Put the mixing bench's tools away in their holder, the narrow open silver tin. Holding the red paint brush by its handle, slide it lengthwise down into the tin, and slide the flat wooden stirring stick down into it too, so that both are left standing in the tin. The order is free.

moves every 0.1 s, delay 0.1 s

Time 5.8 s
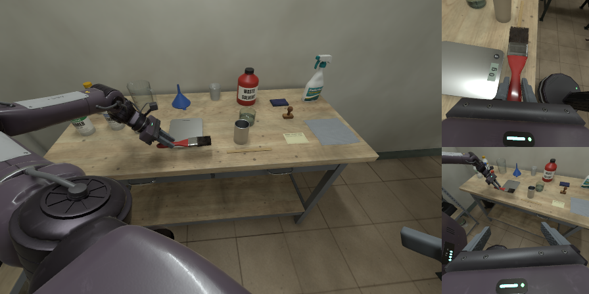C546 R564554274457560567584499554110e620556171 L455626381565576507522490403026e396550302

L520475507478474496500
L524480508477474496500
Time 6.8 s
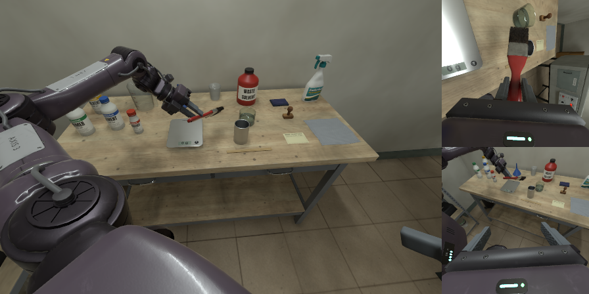C546 R564554274457560567584499554110e620556170 L484604392570571507571430490026e405555316

L533475511477476496500
L534475511476476496500
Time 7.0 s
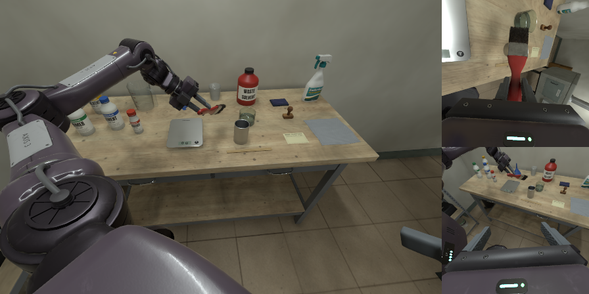C546 R564554274457560567584499554110e620556170 L493597395571570507567429522026e412556323

L534476511476476495500e526499522
Re501501501 L534477511476477495500e528497520
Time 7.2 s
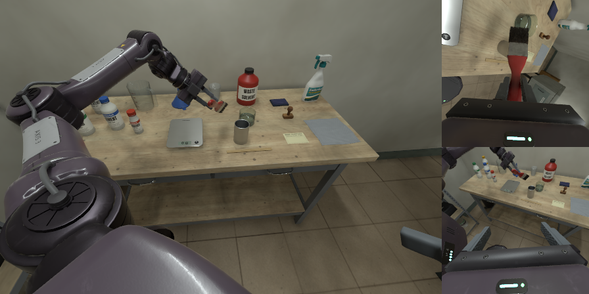C546 R564554274457560567584499554110e619555169 L500592398572569507559434547026e418557328

L533480511475477496500e530495520
L533481511475476496500
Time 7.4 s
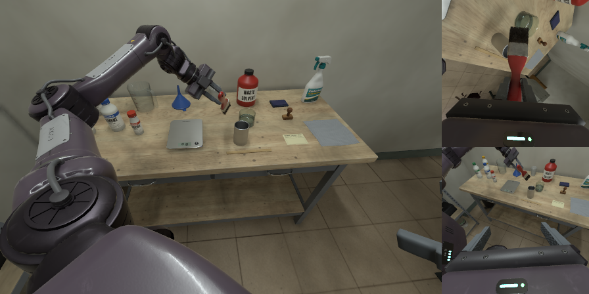C546 R564555274457560567584499554110e620557170 L508589401574567507546443568026e424556332

L530485510475476496500
L526489508474476495500
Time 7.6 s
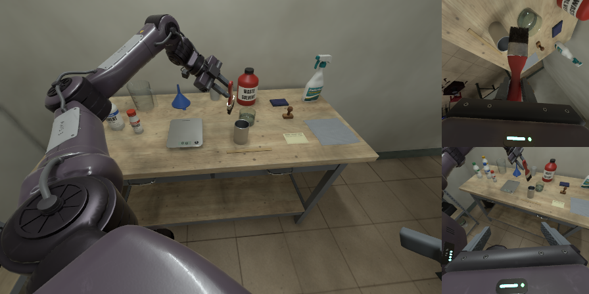C546 R564554274457560568584499554110e620556170 L515585404574567507531457585026e430555335

L522493506475478495500
L517498505477480496500
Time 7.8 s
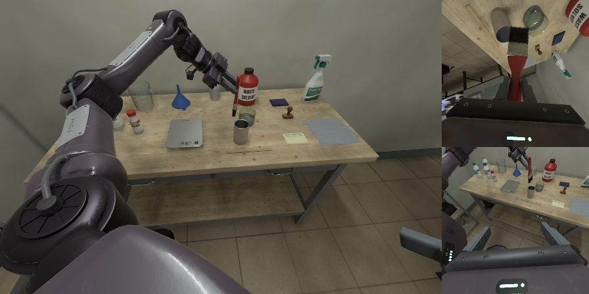C546 R564554274457560567584499554110e619556170 L520583406575565507514474596026e434555337

L513500504481483496500
L508501502487488497500
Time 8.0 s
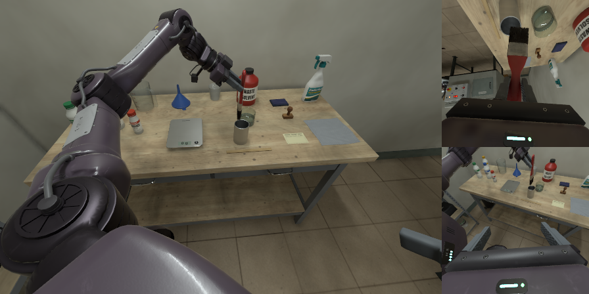C546 R564554274457560568584499554110e619556170 L524583407576564507499490600026e437556338

L504500500493494499500
hold
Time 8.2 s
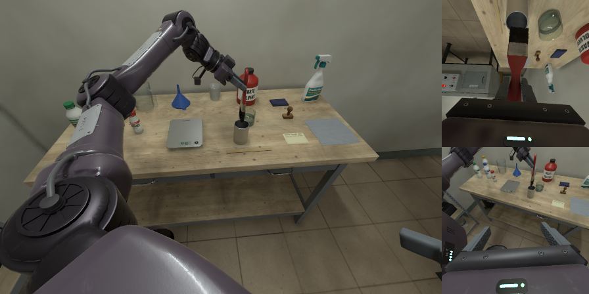C546 R564554274457560567584499554110e619556170 L525583408577564507491499600026e438556338

hold
hold
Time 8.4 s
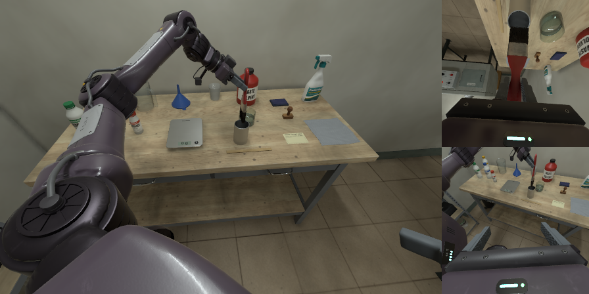C546 R564554274457560567584499554110e619556170 L525583408577564507491500600026e438556339

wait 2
L500499497
hold
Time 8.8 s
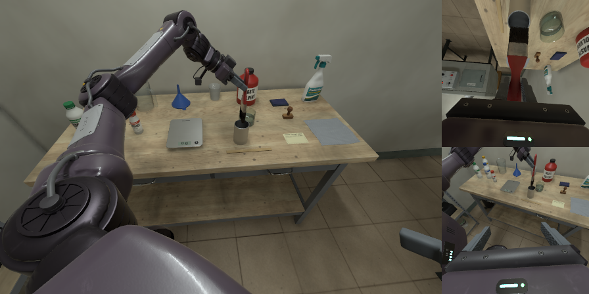C546 R564554274457560567584499554110e619556170 L525583408577564507491500600026e438556338

hold
L499499498
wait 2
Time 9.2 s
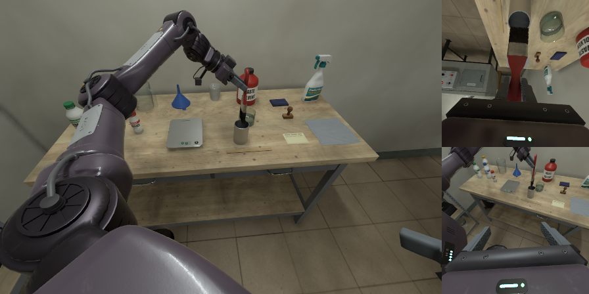C546 R564554274457560567584499554110e619556170 L525583408577564507491500600026e438556338

L500502498500499500500
L500505498
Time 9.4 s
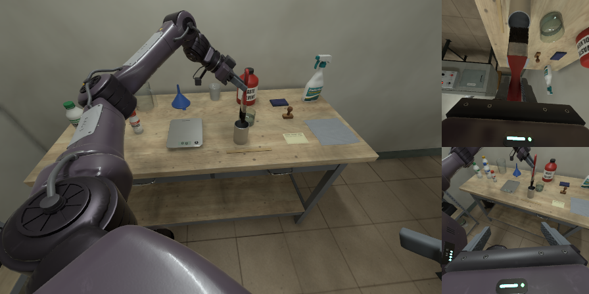C546 R564554274457560567584499554110e619556170 L525584408576564508490500600026e438557338

L500510498500499499500
L500514498
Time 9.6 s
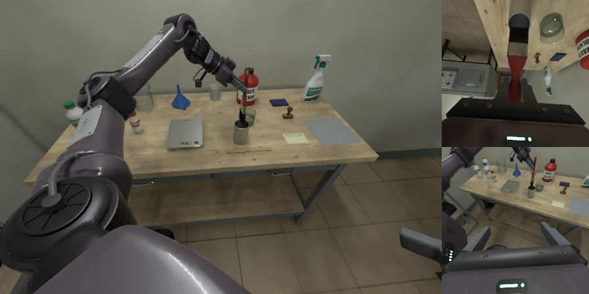C546 R564554274457560567584499554110e619556170 L525586408577564508490500599026e437558338

L499518498
L500519498
